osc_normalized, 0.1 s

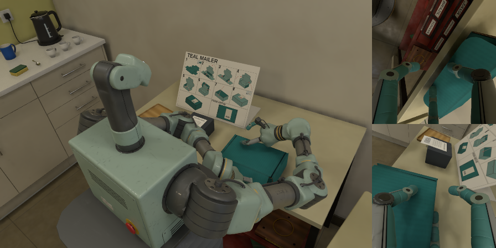R 582 26 91, -5 83 -56, 98 -5 -17, 71, tips 0 -46 146, 36 21 146, -36 24 146. L 382 -49 36, 49 7 -87, 32 91 26, 63, tips 0 39 146, 35 -21 147, -33 -22 147. Base. Camera -220 -469 951, 52 57 -63, 67 -73 -11

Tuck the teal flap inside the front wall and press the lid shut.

[0.014, 0.000, 0.002, -0.016, 0.069, -0.051, -0.27, 0.000, -0.009, -0.006, 0.013, 0.005, -0.003, -0.024, 0.006, -0.006, 0.014, 0.008, 0.062, -0.022, 0.001, -0.055, 0.06, 0.000, 0.000, 0.000, 0.000, 0.000, 0.000, 0.000, 0.000, 0.000, 0.000, 0.000, 0.000]
